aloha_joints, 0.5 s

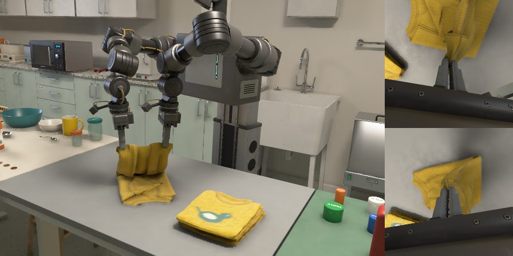R joints 99 -9 -113 66 -70 22 14, 553 30 924, -6 4 -100, -47 -88 0, 4. L joints 106 13 -115 124 -63 -2 -11, 418 102 924, 6 -3 -100, -48 -88 0, 5. Torso joints 734. Base. Camera 1198 1034 1318, -67 -69 -27, -72 69 3
[1.858, 0.228, -2.015, 2.160, -1.095, -0.030, -0.190, 0.05, 1.731, -0.155, -1.968, 1.146, -1.225, 0.387, 0.252, 0.04, 0.734, 0.000, 0.000, 0.000]

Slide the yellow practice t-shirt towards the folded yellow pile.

[1.865, 0.180, -2.020, 2.117, -1.070, -0.015, -0.227, 0.00, 1.733, -0.082, -1.949, 1.230, -1.235, 0.347, 0.301, 0.00, 0.733, 0.000, 0.000, 0.057]
